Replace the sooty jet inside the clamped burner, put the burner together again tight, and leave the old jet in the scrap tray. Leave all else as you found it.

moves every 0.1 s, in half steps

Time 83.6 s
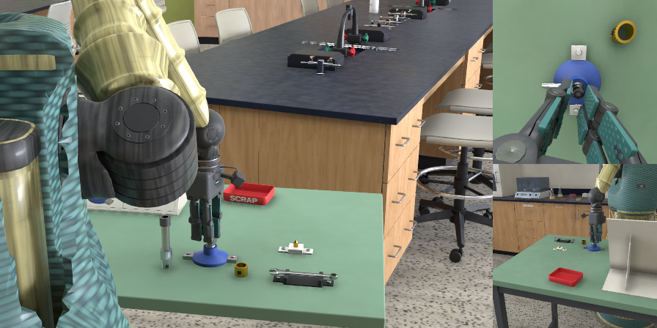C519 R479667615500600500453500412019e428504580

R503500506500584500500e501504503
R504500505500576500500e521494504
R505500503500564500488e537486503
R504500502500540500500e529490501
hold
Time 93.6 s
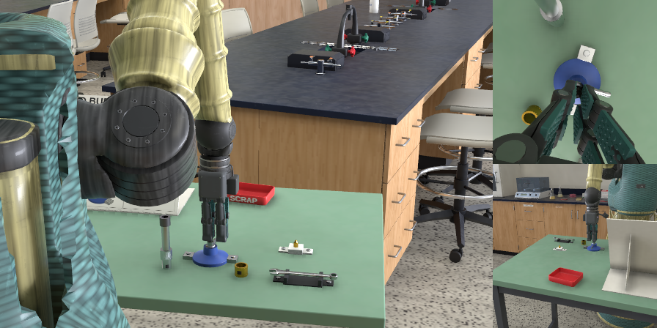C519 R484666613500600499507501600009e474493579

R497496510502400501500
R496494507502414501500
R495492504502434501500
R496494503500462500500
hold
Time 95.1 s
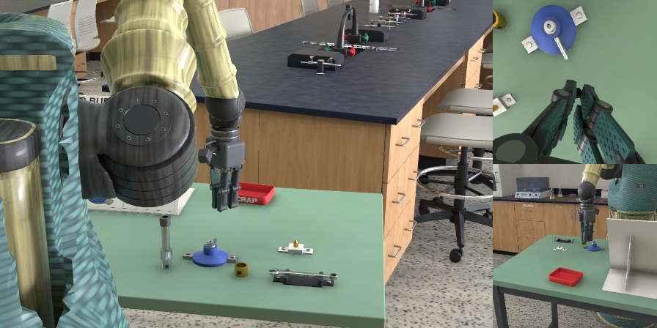C519 R489658641500600499441500581009e461498583

R521502608e492554537
R523504609e504556536
R525504608e503562538
R525504608e489570539
R522504606e493576539
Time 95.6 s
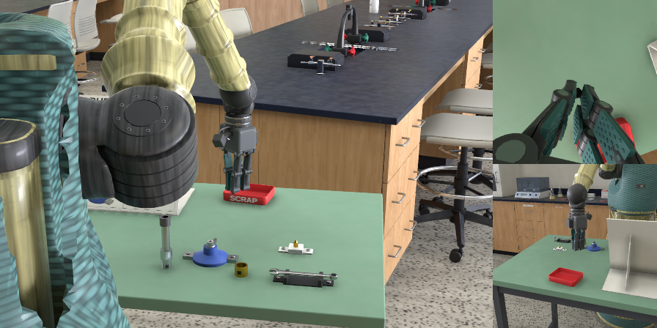C519 R496659671500600499441501581009e459516594

R521504608e511576535
R525506608e513586536
R526510601e508596536
R518516586e517590529
R513520565e514578521
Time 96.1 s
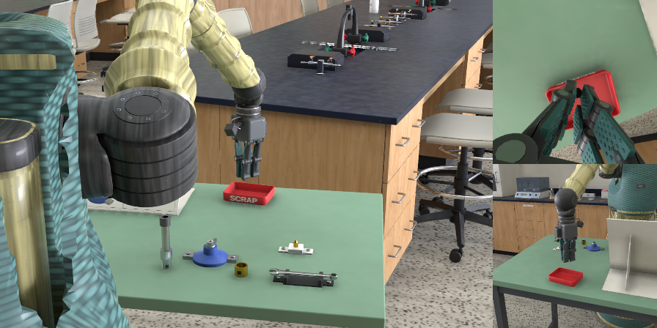C519 R502662699500600498441501581009e463541604

R510520541e503562515
R506520523e502544510
R502518510e502524505
R501514503e503512504
R500506500502500501500e501500498
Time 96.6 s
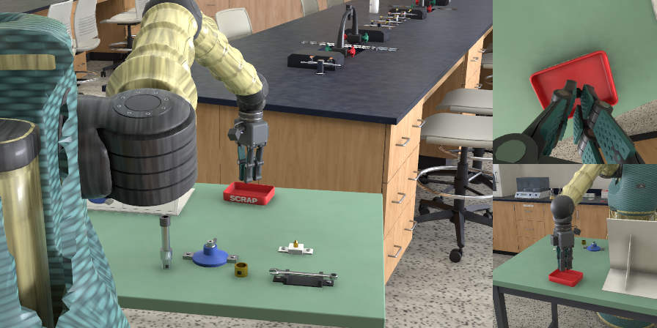C519 R503667706500600499441501581009e464552607

Re500500500
hold
hold
hold
hold
R498516495
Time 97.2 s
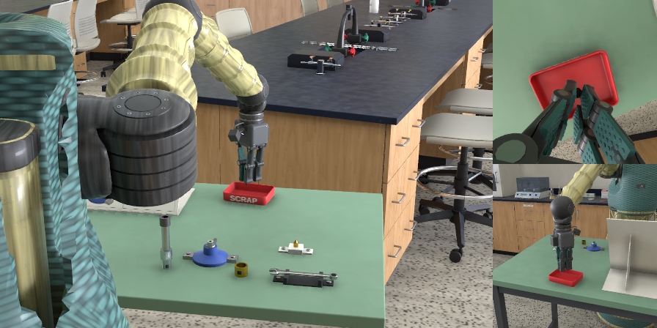C519 R503667706500600500441500581009e464552607

R495532493
R494534495
R498524499
R501518498
R501512498
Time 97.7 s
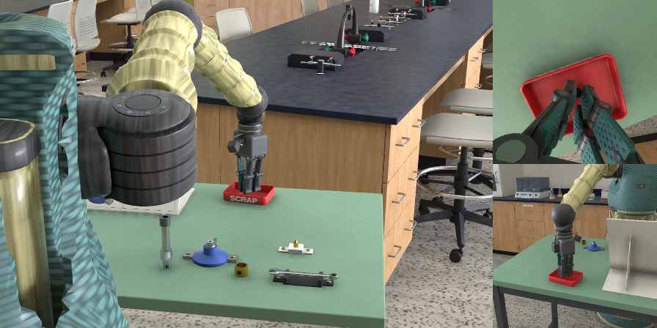C519 R503674705500600500441500580009e464556607

R498508499
hold
R498502499
R500500500
hold
hold
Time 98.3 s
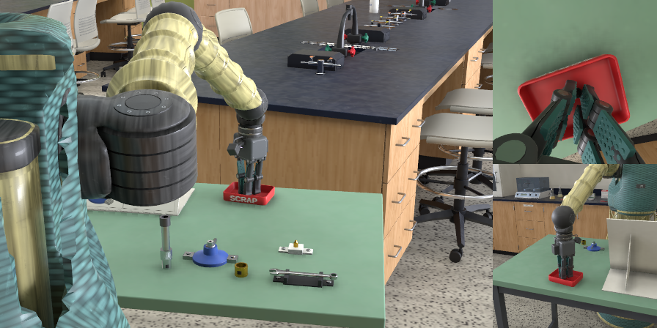C519 R503676705500600500441500580009e464557608

R498500499500500500511
hold
hold
R500498500
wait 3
R499468497
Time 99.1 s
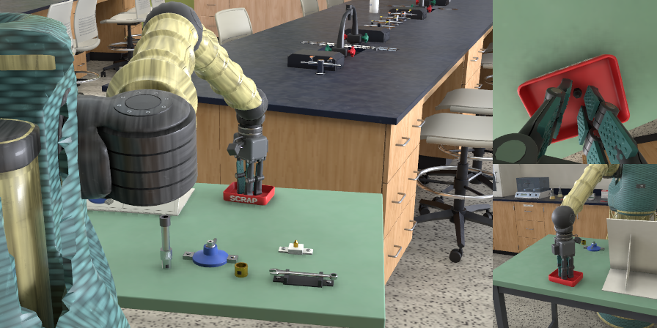C519 R503676705500600500441500580020e464557608

R503438490
R514426460501502498500
R525438425500504500500
R534460403500506500500
R540484392498508499500e501412471
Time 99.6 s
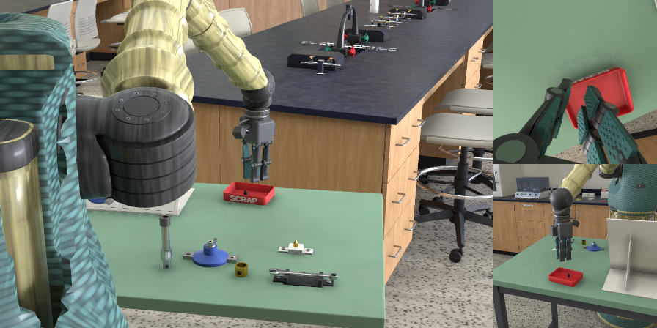C519 R508661690500600501443499582020e460535602

R541496391498508499500
R541498391497506501500
R539500390497506501500
R539500390498508499500
R540500388498508499500
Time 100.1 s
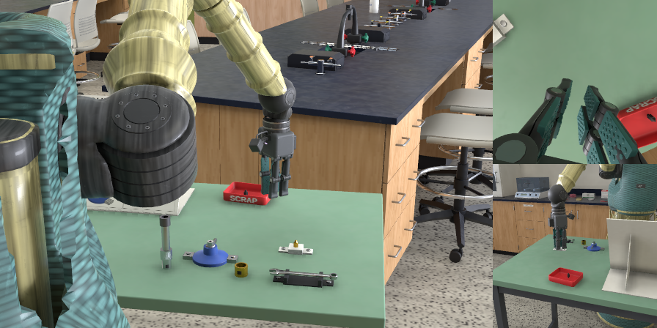C519 R519660660500600501449499586020e465516594

R540500388498508499500
R542504389498506499500
R539508394497506501500
R533516409497506501500
R526524428498504499500e556486484
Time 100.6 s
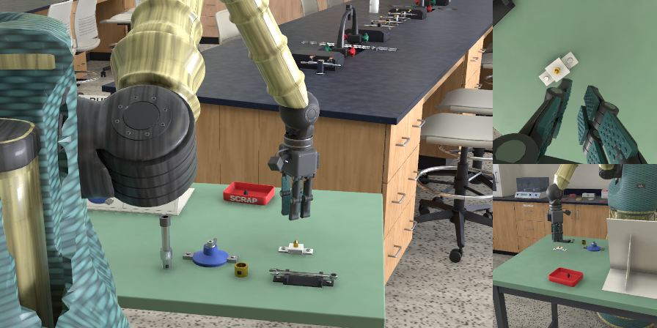C519 R530662631500600501454499589020e478504587

R517528455e549498492
R507526477e531510500
R502522492
R499514497
R498506499
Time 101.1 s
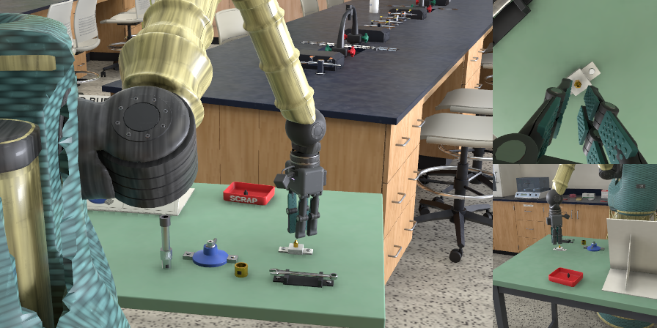C519 R532669625500600500455500589020e486505587

hold
hold
hold
R498512499500510500500
R496522495500518500500
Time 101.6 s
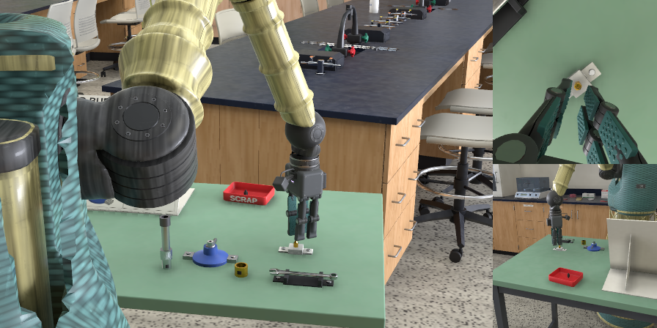C519 R532671624500600500459500591020e486506587

R495524497500514500500
R496520498500506500500
R498514499
R500510500
hold
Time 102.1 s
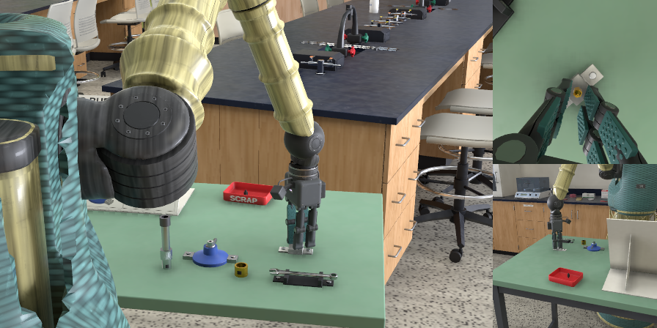C519 R532675624500600500464500593020e487510589

R498502499
R498500499500500500487
hold
hold
hold
hold
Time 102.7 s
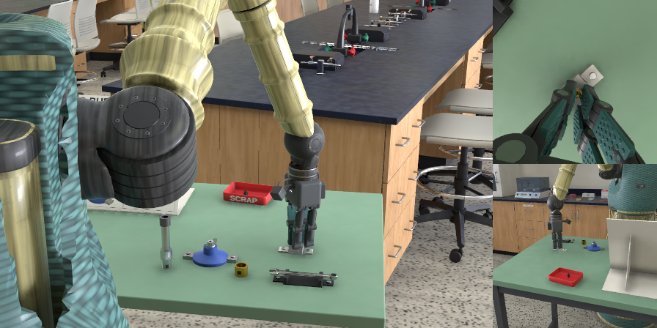C519 R531675624500600500464500593009e487510590

R498498499500500500497
R498498499500500500497
R500500500500500500497
R500500500
R500496500
R498484499
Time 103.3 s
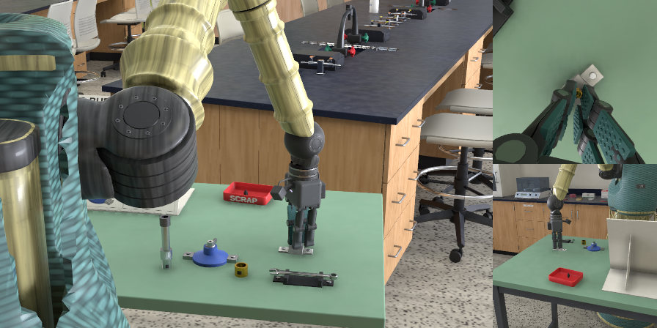C519 R532675624500600500464500593009e487510589

R496468498
R482448495500492500500
R463436492500482500500
R437444487500474500500
R411460485500468500500e463448467
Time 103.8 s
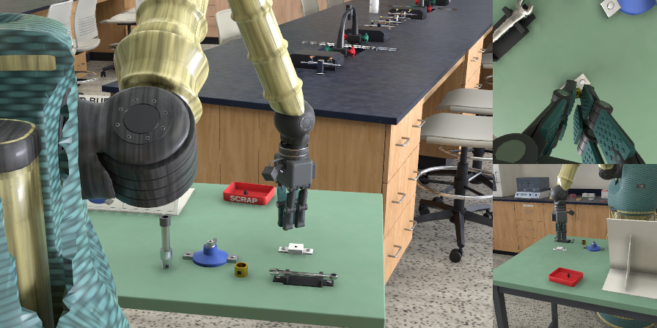C519 R523662623500600500452500588009e479499583

R398478483500464500500e473458470
R396490482500464500500e476468476
R396498480498464499500e473476482
R397500481497464501500
R411504485499470502500
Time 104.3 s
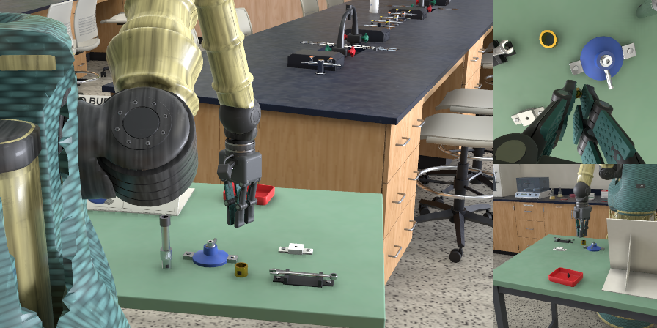C519 R495659618500600500425500567009e471490577

R430510488500478500500
R453516491499488502500
R473518495499494502500
R488516498
R496512500
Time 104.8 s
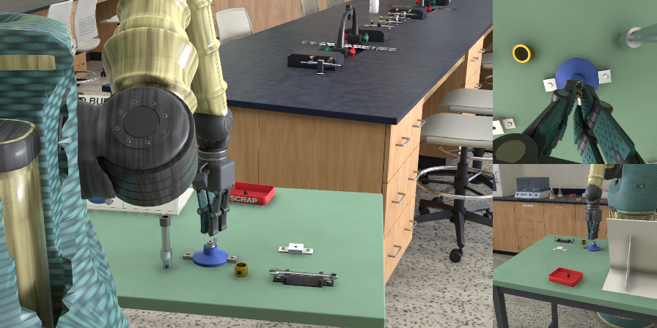C519 R483663616500600500418501557009e465492578

R498506499
hold
hold
hold
R500504500
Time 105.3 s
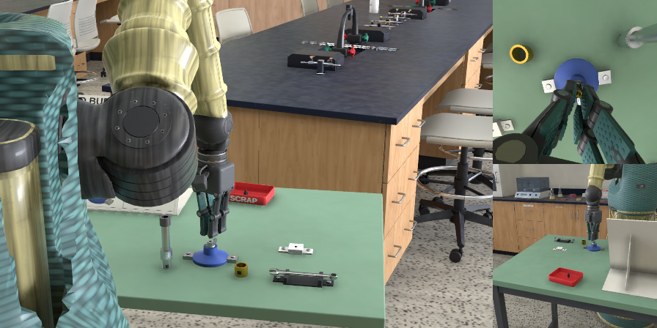C519 R483664616500600500418500557009e466492579

R500508500
R499508502
R499508502
R500506500
R500504500
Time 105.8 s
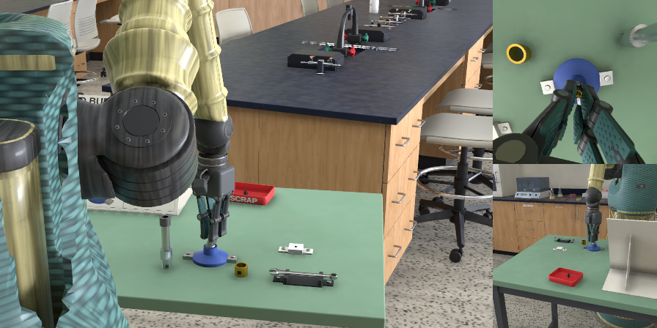C519 R483666616500600499418500557009e466494580

R500500500502500501500
hold
hold
R502500496500538500500
R505500494500578500500
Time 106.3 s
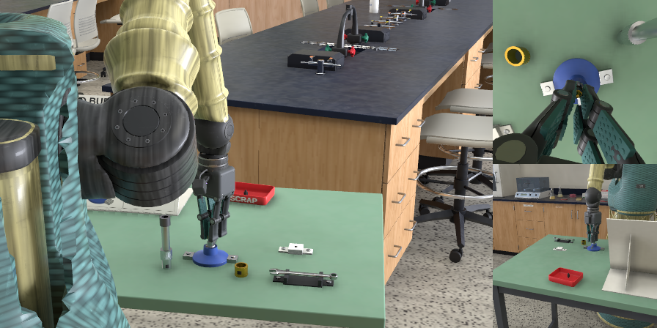C519 R483666616500600500425500567009e466494580

R505502491500598500500
R503502490500606500500
R501502489498610499500e442510504
R499502488498610499500e430514504
R497502489498610499500e421520504
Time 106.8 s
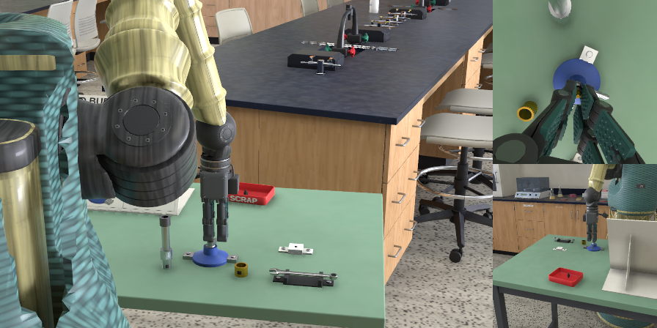C519 R484667613499600500517500599009e453496581

R494502490498610499500
R493502492498610499500
R492502494498608499500
R491502495498598499500
R492502498498590499500e449522498
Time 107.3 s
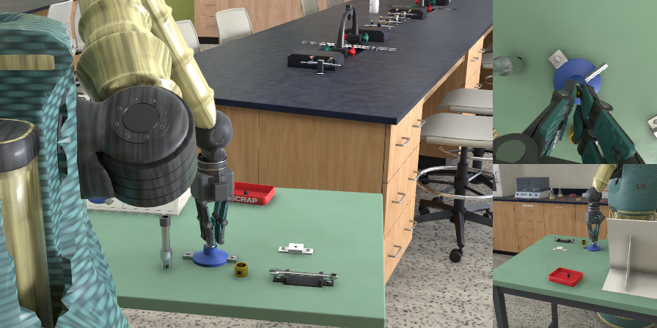C519 R482666611500600500593500537009e431503581

R491502500500586500500e479508498
R493502501500584500500e490504497
R492502503499584502500e492502498
R491502504499584502500e502498501
R493502505498584499500e508496502
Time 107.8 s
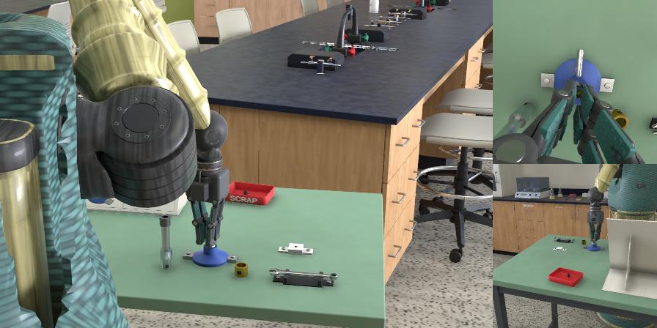C519 R480666611500600500590500457009e427504580

R493502505500584500500e503500499
R495502506500584500500e506500501
R495502509499584502500e510498503
R498502508499584502500e504502502
R498502508500584500500e505502503
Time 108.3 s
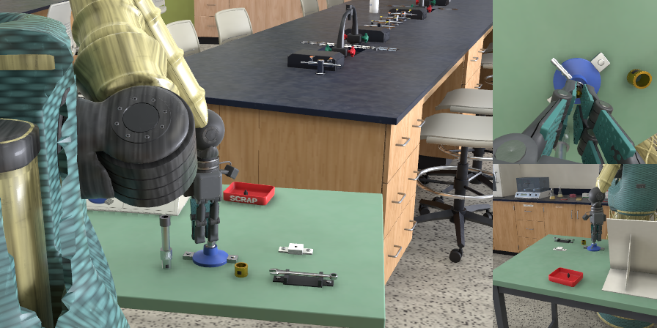C519 R478666613500600500530500405009e427504580

R500504509500584500500e509500505
R500504509502584501500e509502505
R503504508500584500500e507502504
R504504509500584500500e498506504
R505504507500584500500e500506504
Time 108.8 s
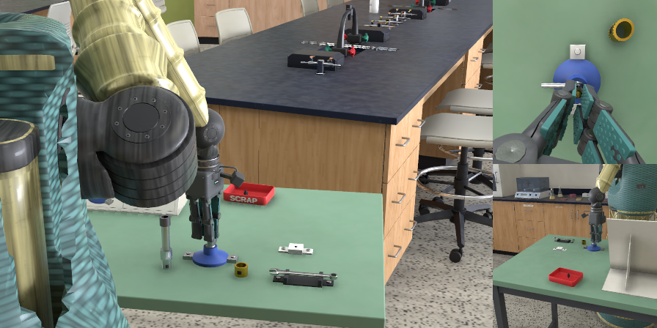C519 R478667615500600500451500413009e427505580

R505504507500584500500e504504505
R506504505500576500500e520496506
R505504503500562500500e537488506
R504502502500538500500e534488504
R502502501500514500500
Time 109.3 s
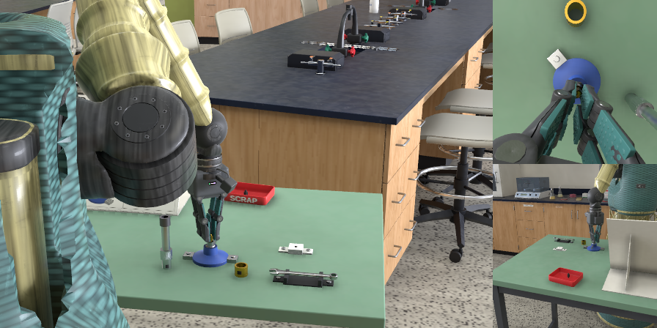C519 R480667616500600500409500459009e431503581

hold
hold
R500502500500498500510
hold
hold
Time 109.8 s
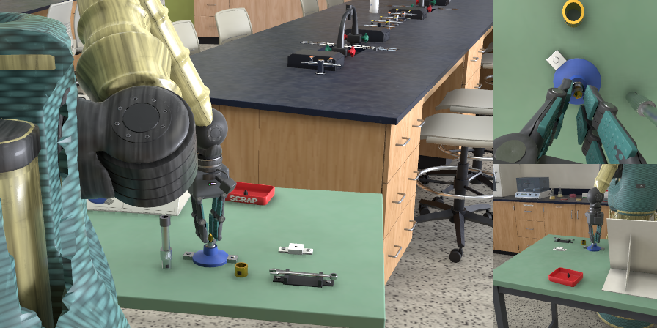C519 R480667616500600500408500460019e432504581

hold
R496500498500484500500
R495500497500450500500
R494500495500420500500e562472498
R495498493500400500500
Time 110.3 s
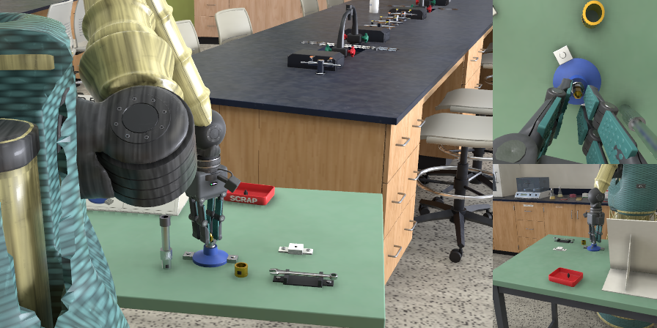C519 R479667616500600500428500431019e439500581

R497498489500392500500
R495498488500392500500e581474495
R495498488500392500500
R501500489499390502500
R504500488499390502500
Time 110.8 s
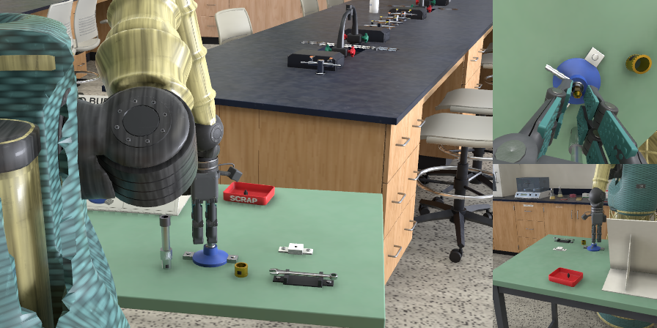C519 R478667613500600500525500403019e459494580

R505498491502392501500e565490496
R505498491502394501500e559492495
R508500493500400500500e538496497
R507500495500404500500e519500498
R506500497500404500500e509500500
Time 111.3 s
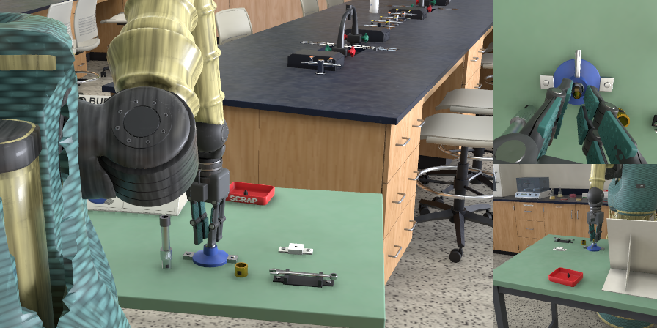C519 R480667611500600500595500468019e471493579

R508500497500404500500
R511500501500404500500
R510500503500404500500
R507500504501402498500
R506498505501400498500
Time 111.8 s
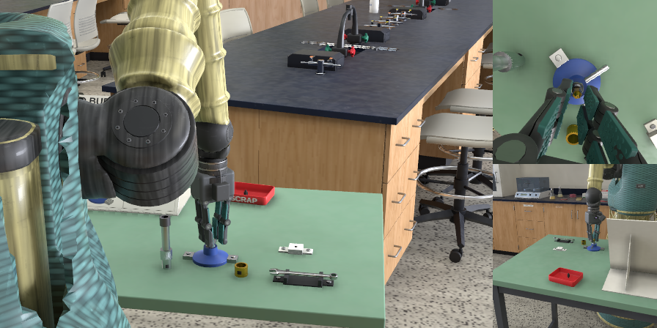C519 R483667611500600500582500558019e473493579

R507498508500400500500
R507500508500400500500
R504500509500400500500
R500500509500400500500
R497498510500400500500
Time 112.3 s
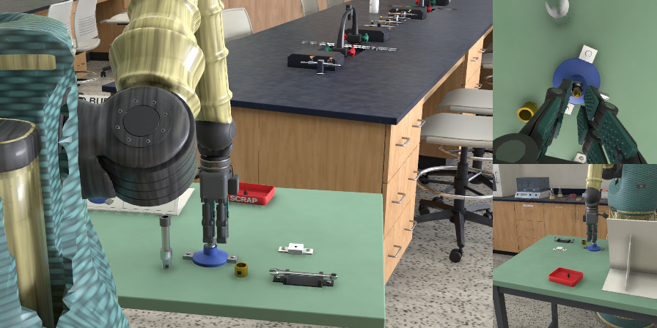C519 R484667614500600500499500600019e473493580

R497498510500400500500
R495500509500402500500
R495500506500414500500
R495498506500430500488
R496498503500456500500
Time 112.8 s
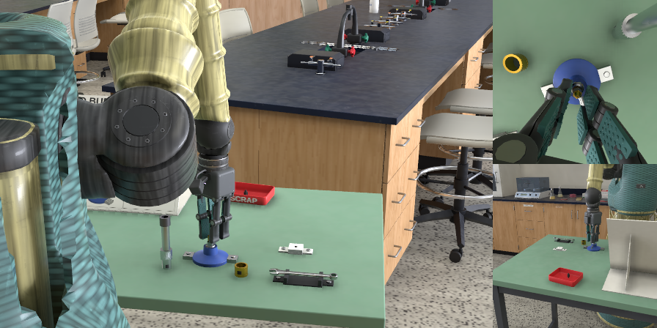C519 R483667616500600500428500569019e472494580

hold
hold
hold
R501500498500528500497
R503500495500564500497
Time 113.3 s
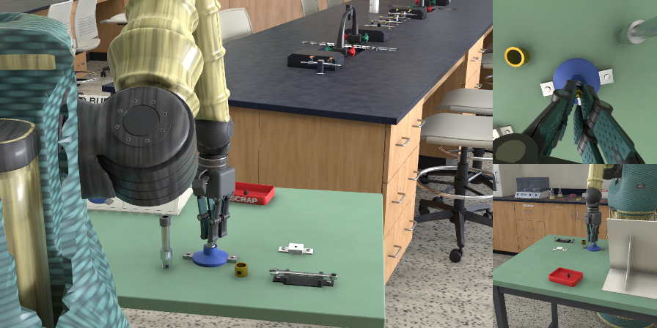C519 R483667616500600500425500566009e471494580

R504500493500590500497
R503500490500604500500
R501500489500608500500
R499500488498610499500
R497500489498610499500
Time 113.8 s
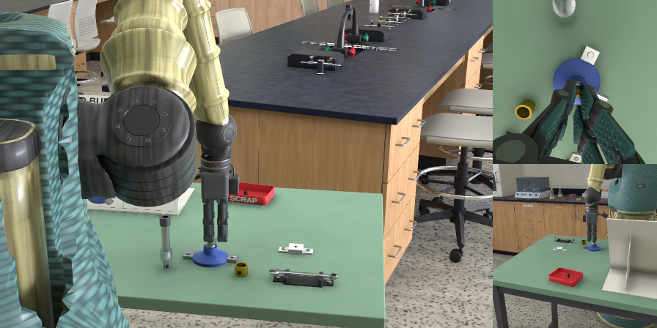C519 R484667613499600500513500599009e460495581

R494502490498608499500
R493502492498608499500
R492502494498608499500
R489502494498608499500
R490502497498610499500
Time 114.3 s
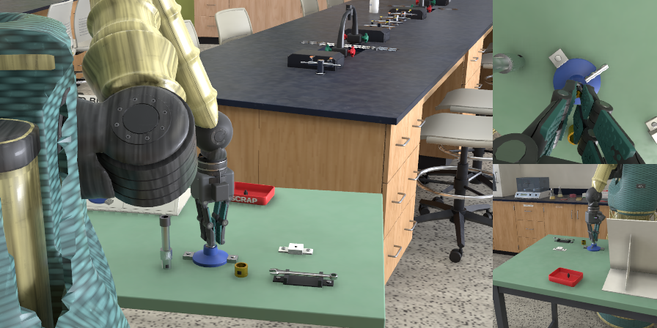C519 R482667611500600500593500538009e437500581

R489502499498602499500e427530498
R490502502500590500500e471512499
R492502503500584500500e498500499
R494502503499584502500e501500498
R493502505499584502500e503500499
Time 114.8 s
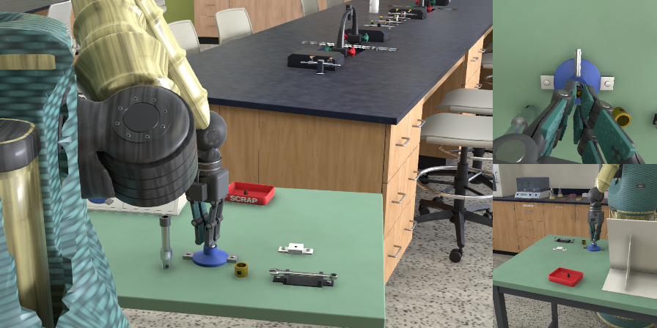C519 R480667611500600500587500451009e428504580

R495502506500582500500e508498502
R496502507500582500500e504500502
R495502509500584500500e504500502
R497502510500584500500e510498503
R498502508499582502500e507500504
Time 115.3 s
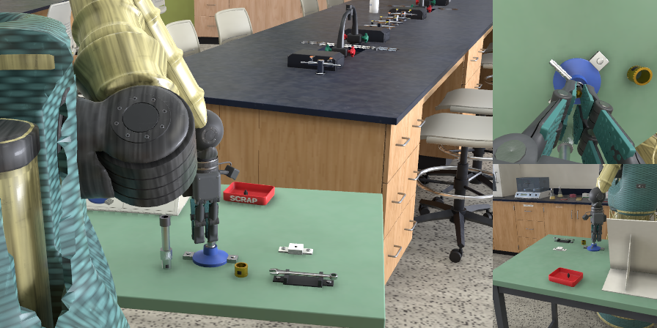C519 R478667613501600500524500403009e427504580

R500502509499582502500e504502502
R502502510500584500500e510500503
R503502508500584500500e500506504
R505502507500584500500e503504504
R505502507500582500500e509500505
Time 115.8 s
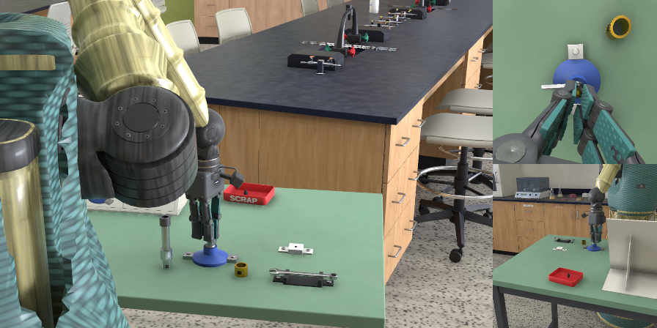C519 R478667615500600499446500416009e427505580

R506502505500580500500e515498506
R506502505500572500500e531490505
R505502503500556500500e541484503
R504502502502530501500
hold
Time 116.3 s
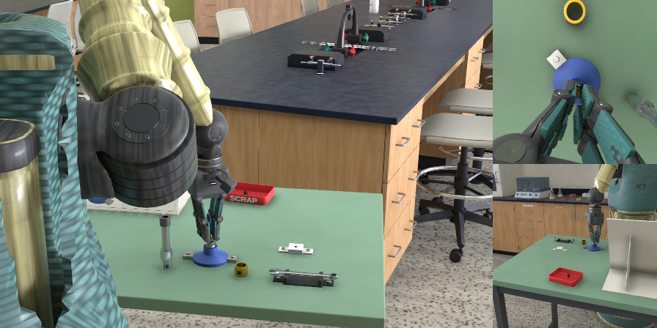C519 R480667616500600500409500459009e433503581

R500502500500500500500
hold
hold
R500500500500500500500
hold
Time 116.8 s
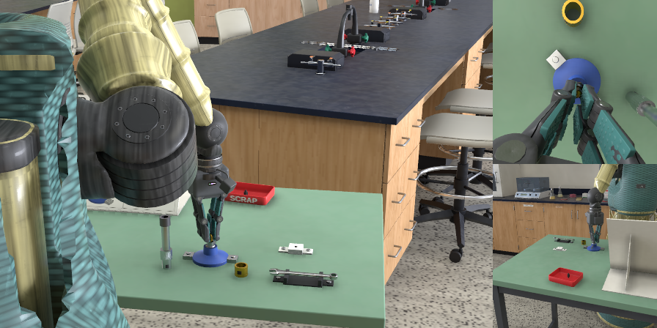C519 R480667616500600500408500461009e432503581

hold
hold
R500500500500500500510
hold
hold
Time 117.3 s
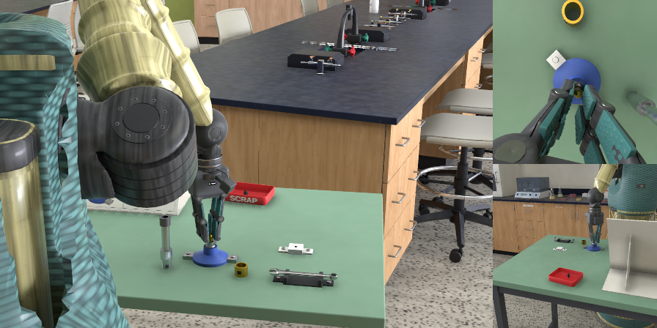C519 R480667616500600500408500461020e432503581

hold
R498500499500494500500
R496500498500464500500
R494500495500428500500e555476499
R495500493502406501500e575468498
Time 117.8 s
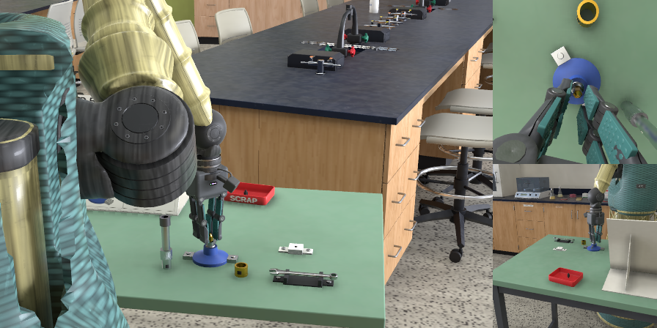C519 R479667616500600500423500436019e438501581

R494500490502396501500e578470498
R495500488500392500500e579474496
R497498489500390500500e575480494
R499498488500390500500e568484495
R501498489500390500500e564488495
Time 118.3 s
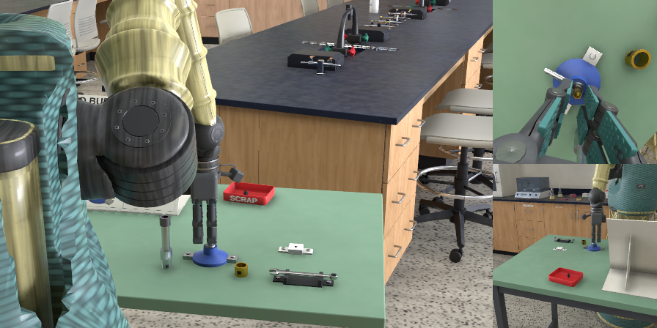C519 R478667613500600500516500401019e458494580

R503500490500390500500e561490495
R505500491500392500500
R508500493500398500500
R508500493500404500500
R509500496500406500500
